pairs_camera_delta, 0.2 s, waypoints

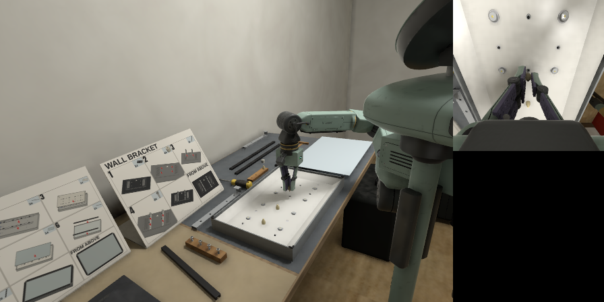R 240 130 1008, 9 93 34, 79 14 -60, 10. Base. Camera 548, -9 -94 -34

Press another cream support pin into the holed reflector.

position x=+2 y=+25 z=+8 rotation rx=+0.0 ry=-0.2 rz=-0.1 grip=-10 | base forward=+0 left=+1 turn_left=+0.0
